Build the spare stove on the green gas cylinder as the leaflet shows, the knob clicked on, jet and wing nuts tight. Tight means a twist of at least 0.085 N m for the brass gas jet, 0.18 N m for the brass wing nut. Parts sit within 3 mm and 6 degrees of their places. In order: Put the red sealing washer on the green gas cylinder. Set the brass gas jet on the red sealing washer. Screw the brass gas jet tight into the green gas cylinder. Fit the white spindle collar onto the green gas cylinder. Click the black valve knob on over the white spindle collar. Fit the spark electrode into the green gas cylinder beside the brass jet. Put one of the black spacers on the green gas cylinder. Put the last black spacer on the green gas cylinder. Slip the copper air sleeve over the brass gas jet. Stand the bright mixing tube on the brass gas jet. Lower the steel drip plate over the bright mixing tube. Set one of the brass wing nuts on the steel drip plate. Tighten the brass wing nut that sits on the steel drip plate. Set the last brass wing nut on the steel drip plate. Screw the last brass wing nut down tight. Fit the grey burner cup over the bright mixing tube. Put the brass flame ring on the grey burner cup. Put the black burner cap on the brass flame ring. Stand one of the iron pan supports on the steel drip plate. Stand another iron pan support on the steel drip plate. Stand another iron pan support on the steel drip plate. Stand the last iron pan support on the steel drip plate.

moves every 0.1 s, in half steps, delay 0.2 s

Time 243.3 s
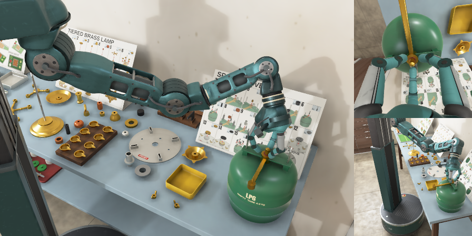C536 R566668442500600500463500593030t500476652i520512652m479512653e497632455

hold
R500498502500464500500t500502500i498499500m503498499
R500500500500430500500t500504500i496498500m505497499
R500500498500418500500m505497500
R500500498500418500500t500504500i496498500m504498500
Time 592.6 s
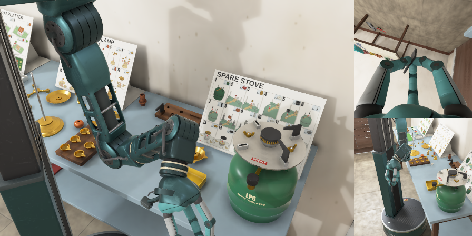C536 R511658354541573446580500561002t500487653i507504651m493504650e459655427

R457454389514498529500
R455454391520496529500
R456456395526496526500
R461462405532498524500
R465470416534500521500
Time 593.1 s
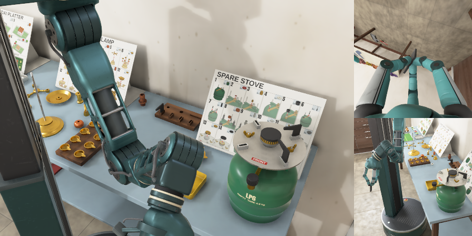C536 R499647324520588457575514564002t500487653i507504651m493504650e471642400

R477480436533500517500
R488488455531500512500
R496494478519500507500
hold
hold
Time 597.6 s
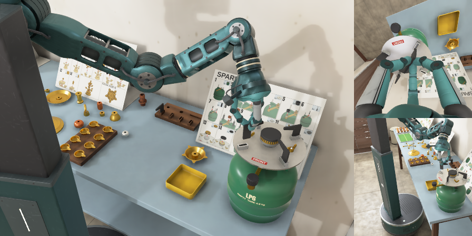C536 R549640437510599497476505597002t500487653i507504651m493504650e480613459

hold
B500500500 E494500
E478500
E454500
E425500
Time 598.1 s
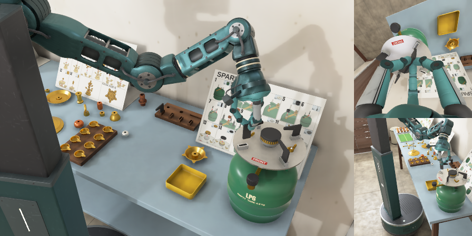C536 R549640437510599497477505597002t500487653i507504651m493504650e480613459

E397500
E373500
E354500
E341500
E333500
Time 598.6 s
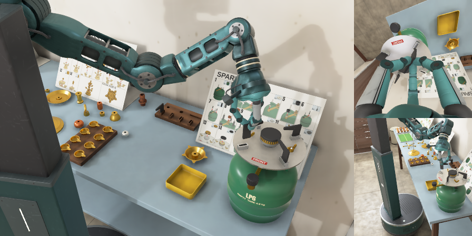C536 R549640438510599497477505597002t500487653i507504651m493504650e480613459

E332500
E338500
E350500
E368500
E391500
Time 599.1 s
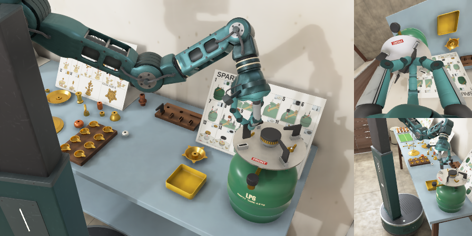C536 R549640438510599497477505597002t500487653i507504651m493504650e480613459

E419500
E450500
hold
hold
hold
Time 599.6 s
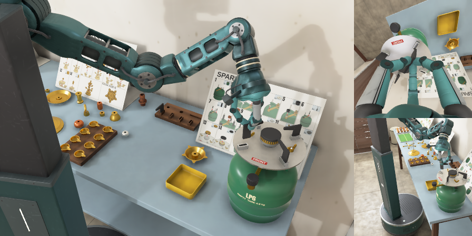C536 R549640438510599497477505597002t500487653i507504651m493504650e480613459

hold
hold
hold
R498512499496498502500
R497524498492498504500
R496526499493498503500
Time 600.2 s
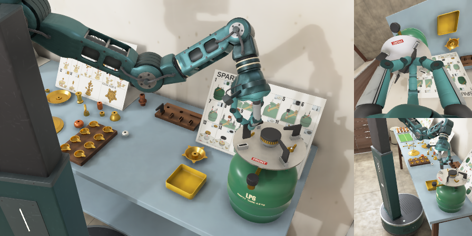C536 R549640437510599497476506597002t500487653i507504651m493504650e480613459

R497522500
R500516500
R498512499
R498506499
hold
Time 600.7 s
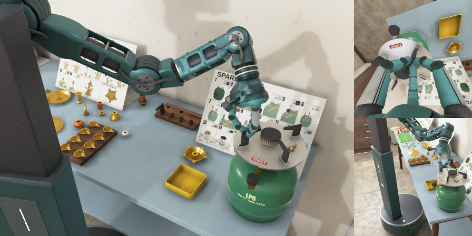C536 R548646437509599493475509596002t500487653i507504651m493504650e478616460

hold
R499502502
R499500504
R498500506
R497500508
R497500508
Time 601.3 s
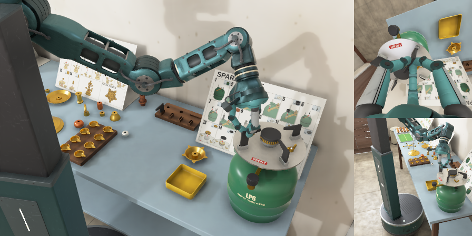C536 R548646438509599493475509596002t500487653i507504651m493504650e478617460

R497500508
R495500504500500503500
R493502500499500504500
R496502495498500506500
R500504493500500507500
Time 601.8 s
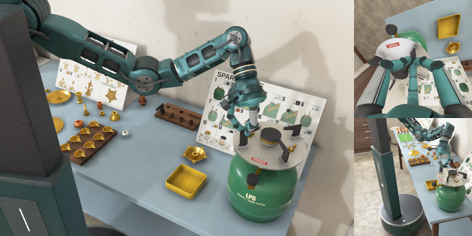C536 R547647439508599493475509596002t500487653i507504651m493504650e478617461

R505506496498500506500
R507510497498500506500
R506510499
R503510500
R502506501
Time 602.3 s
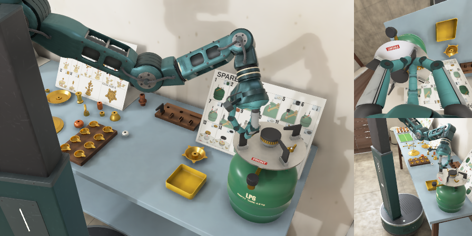C536 R548649438502600491474509596002t500487653i507504651m493504650e480614461

hold
hold
Rt500510495i493496495m507496495
Rt500503499i497498499m502499499
Rt500499500i501500500m499500500
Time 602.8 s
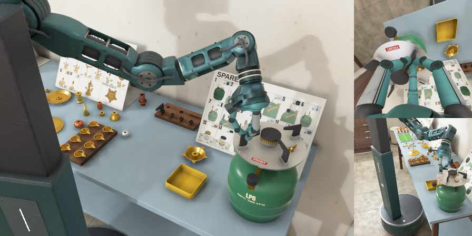C536 R548650438502600491474509596002t500487653i507504651m493504650e480614461

Rt500499500i501501500m499501500
Rt500499500i502501500m498501500
Rt500498499i502501500m498501500
Rt500495499i506503500m494503500
Rt500493499i509505501m491505501
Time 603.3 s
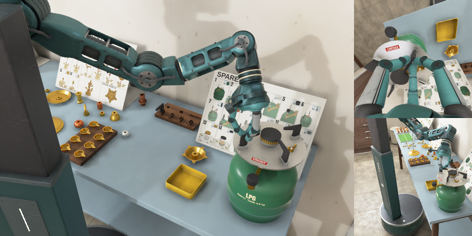C536 R548650438502600491474509596006t500485654i508505651m492505650e480614461

Rt500495499
Rt500498500m494503502
R500498500i503502501
R500488500
R499478502
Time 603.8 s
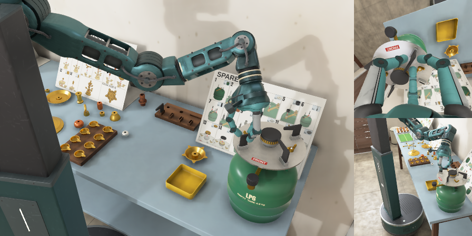C536 R548650438502600491474509596024t500478652i517510652m483510652e480614461

R493478510500496500500
R486482522500492500500
R480492538502490501500
R474502550502490501500
R465508563502490501500
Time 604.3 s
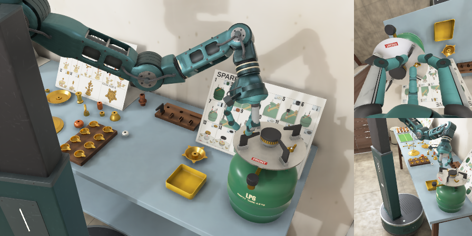C536 R546645441502600492471509595025t500478653i518511652m482510652e479614462

R456512579500488503500
R449518592500484503500
R446526599502482501500
R444532602503482502500
R445534601502480504500
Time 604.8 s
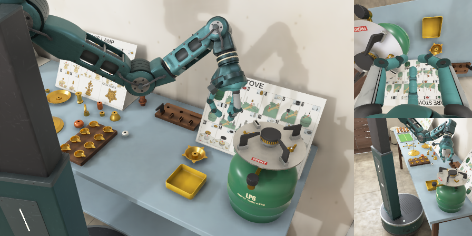C536 R535649462502600493459507591025t500478653i518511652m482510652e472625472

R443540600502480504500
R445544598502480504500
R446548596503478502500
R447552595503478502500
R448556593502478501500
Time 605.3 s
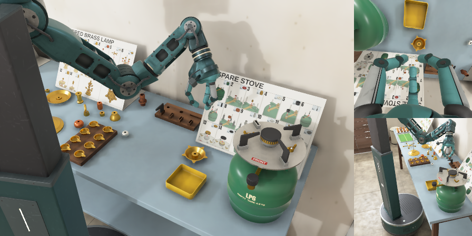C536 R520659490501600495442505581025t500478653i518511652m482510652e458636484

R448558593502478501500
R449560592503480502500
R450562590503480502500
R449562592503482502500
R449562592504484501500
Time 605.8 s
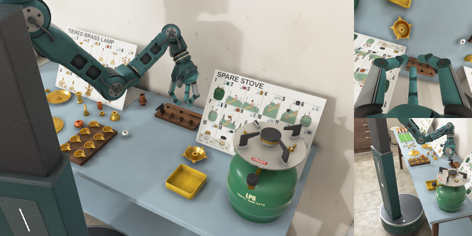C536 R506675515501600496427503568025t500478653i518511652m482510652e445643492

R448560590503484500500
R448558590503486500500
R452552588503488500500
R455548581503492502500
R460540570503494502500
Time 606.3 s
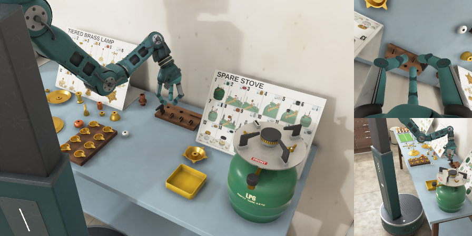C536 R491692540501600498418502556025t500478653i518511652m482510652e436644500

R467532560503494500500
R475524546
R481518533502498501500
R489508519
hold
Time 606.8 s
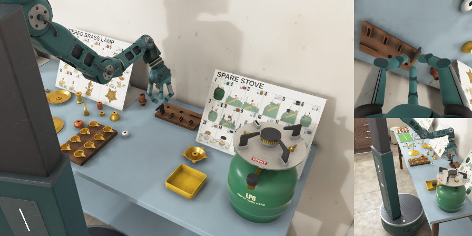C536 R482702557500600499415501552025t500478653i518511652m482510652e433639510

hold
R501500498
hold
hold
R501512498
R503526500500502500500
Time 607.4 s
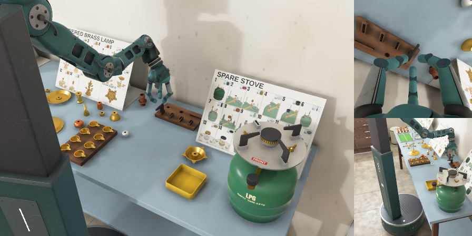C536 R481702558500600500415500552025t500478653i518511652m482510652e433638511

R501530498
R500526500
R500522500
R500518500
R500510500
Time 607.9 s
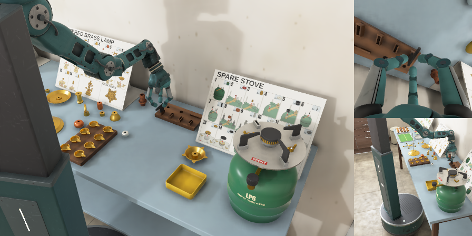C536 R482708558499600500415500553025t500478653i518511652m482510652e434637512

hold
R500500500
hold
Rt500503500i498499500m502499500
Rt500505500i496498500m504498500
Rt500505500
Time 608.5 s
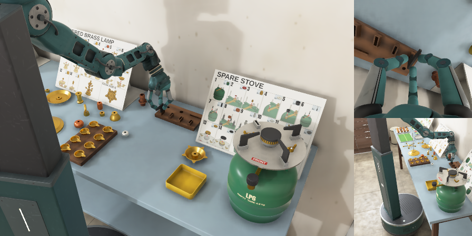C536 R482711558500600500415500553025t500479653i518511652m482510652e434636513

Rt500505500i496498500m504497500
Rt500505500i496498500m504497500
Rt500505500i496498500m504497500
Rt500505500i496497500m505497500
Rt500501500i495497500m505497500
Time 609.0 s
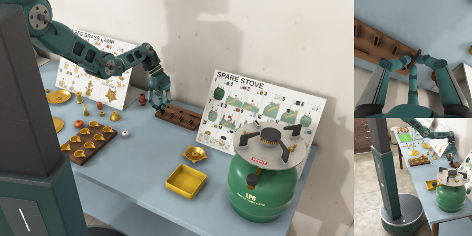C536 R482711558500600500415500553012t500486653i513508653m487507653e434636513

Rm500500499
Ri494497499
Ri494497499
Rt500505497i496498497m505497498
Rt500510495i492495494m511494495
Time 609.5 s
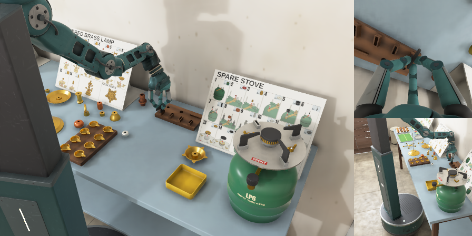C536 R482710558500600500415500553007t500486654i509505653m489506652e434636513

Rt500513493i488493491m515491492
Rt500514493i487492491m512493493
Ri488493493
Rt500513494i489493493m510494494
Ri490493493
Ri490492493
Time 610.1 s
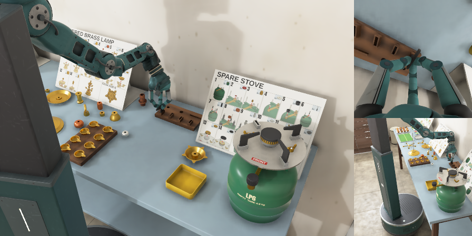C536 R482711558500600500415500553002t500487653i506504651m493504651e434636513

R499492502i490492493m509493494
R500484500i490492493m509493494
R500482500i490492493m509493494
R500482500i491492493m509493494
R498482499502506497500i491491493m509493494
R498484499506512495500i491491493m509493494
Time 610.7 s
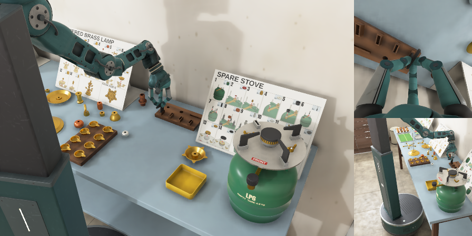C536 R482707558500600500415500553002t500487653i506504651m493504651e434637512

R501490496510522493500i491491493m509492494
R503492495514534490500i491491494m509492494
R504494491521544488500i492491494m509492494
R507492487524550487500i492490494m509492494
R510490483527554490500i492490493m509492494
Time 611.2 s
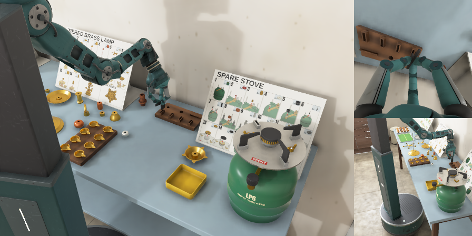C536 R482704558508599509428499569002t500487653i507504652m493504651e432640509

R514486480530556492500i492490493m508492494
R516484477532558493500i492490494m508492494
R520484475532558493500i492490494m508492494
R521482474532556496500i493490494m508492494
R523480472534556500500t500514493i493490494m508492495
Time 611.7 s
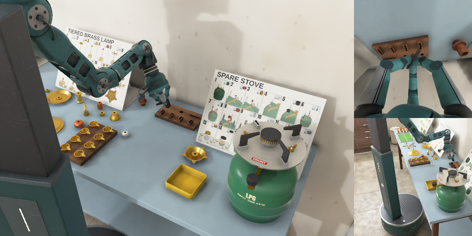C536 R486701553526593527472480594002t500487653i507504652m493504651e429646500

R523478472536556501500i493490494m508492495
R524478470536554501500i493489494m508492495
R527476470536554504500i493489494m508492494
R529472469538554505500i493489494m507492494
R529470467539552508500i493489494m507492494
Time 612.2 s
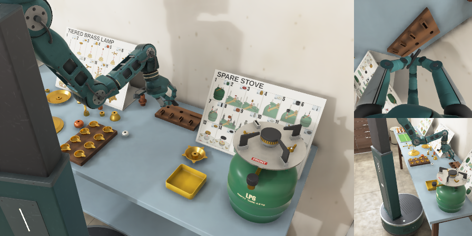C536 R493695546544581538521450584002t500487653i507504652m493504651e428651491

R530470465539552508500i493489494m507492495
R532468466540552509500i493489494m507491495
R532466466541550512500i493489494m507491495
R534466463541550512500i493489494m507491495
R535464461540552514500i493489494m507491495
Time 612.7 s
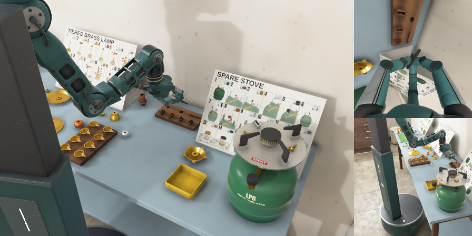C536 R502686537558571540558429540002t500487653i507504652m493504651e429653483

R535462461538550515500t501514493i493489495m507491495
R538460461538550515500t501514493i493489494m507491494
R539458459540550516500t501514493i493489494m507491494
R539456456539550518500t501514493i493489494m506491495
R540456455536552521500t501514493i493489494m506491495
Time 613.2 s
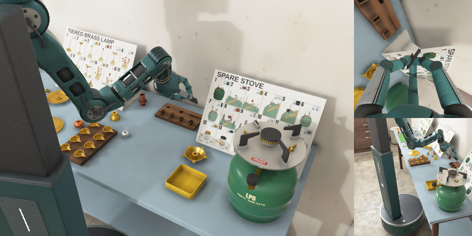C536 R512675526567565535573435480002t500487653i507504652m493504651e431653477

R541456453536552521500t501514493i493490494m506491495
R542458451534552522500t501514493i493490494m506490495
R543458450533552523500t501514493i493490494m506490495
R544460448531552522500t501514493i493490494m506490495
R544460445531554522500t501514493i493490494m506490495
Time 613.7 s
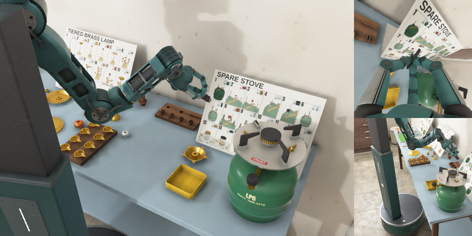C536 R523663513568569524560465428002t500487653i507504652m493504651e438651472

R544460443530554524500t501514493i493490494m506490495
R545462441528554523500t501514493i493490494m506490495
R546466439526556521500t501514493i493490494m506490495
R544466438525558523500t501514493i493490494m505490495
R543468440525558523500t501514493i493490494m505490495
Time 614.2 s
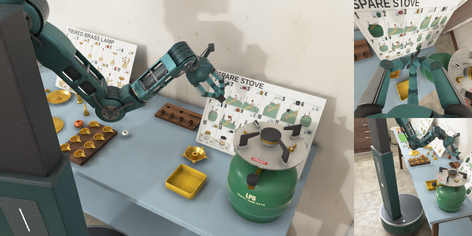C536 R535653497561579511519499402002t500487653i507504652m493504651e449646468

R544470438524558522500t501514493i493490494m505489495
R544474438521556522500t501514493i493490494m505489495
R543476437521558522500t501514493i493490494m505489495
R540478440519560521500t501514493i493490494m505489495
R539480442516560522500t501514493i493490494m505489495
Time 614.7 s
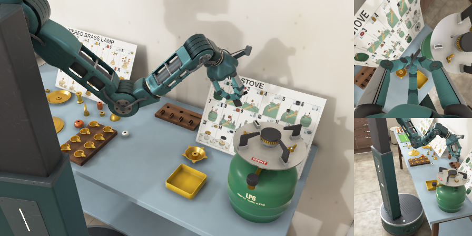C536 R547645479545589501464519409002t500487653i507504652m493504651e461638463

R537482445515560523500t501514493i493490494m505489495
R534484448514558522500t501514493i493490494m505489495
R530488458510554520500t501514493i493490494m505489495
R523492467509548519500t501514493i493490494m505489495
R516496477506542516500t501514493i493490494m505489495
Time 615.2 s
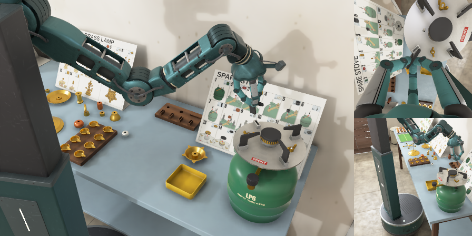C536 R557641464523597496417517446002t500487653i507504652m493504651e473625459

R510498485503532512500t501514493i493490494m505490495
R505498496501518506500t501514493i493490494m505490495
R500498500499506502500t501514493i493490494m505490495
Rt501514493i493490494m505490495
Rt501514493i493490494m505490495
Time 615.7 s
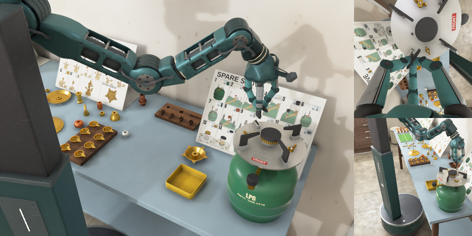C536 R560641459510599496404509474002t500487653i507504652m493504651e479615459

Rt501514493i493490494m505490495
Rt501514493i493490494m505490495
Rt501514493i493490494m505490495
Rt501514493i493490494m505490495
Rt501514493i493490494m505490495
Rt501514493i493490494m505490495
Rt501514493i493490494m505490495
Rt501514493i493490494m505490495
Rt501514493i493490494m505490495
R500502500t501514493i493490494m505490495
R500512500t501514493i493490494m505490495
R498522499499500502500t501514493i493490494m505490495
R498524499t501514493i493490494m505490495
R500522500t501514493i493490494m505490495
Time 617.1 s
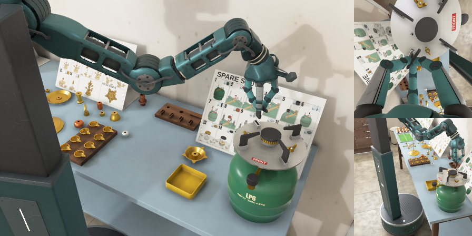C536 R560641459510599496404509473002t500487653i507504652m493504651e479616460

R500518500t501514493i493490494m505490495
R498512499t501514493i493490494m505490495
Rt501514493i493490494m505490495
Rt501514493i493490494m504490496
Rt501514493i493490494m504490496
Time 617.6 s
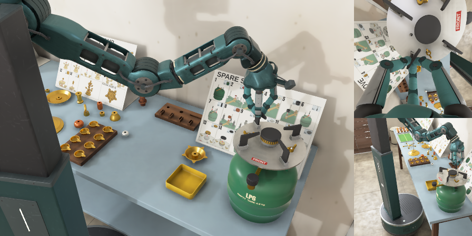C536 R560647459510599495404508473002t500487653i507504652m493504651e478618460

Rt501514493i493490494m504490496
Rt501514493i493490494m504490496
R502502501t501514493i493490494m504490496
R503500502t501514493i493490494m504490496
R507500505t501514493i493490494m504490496
R508502503t501514493i493490494m504490495
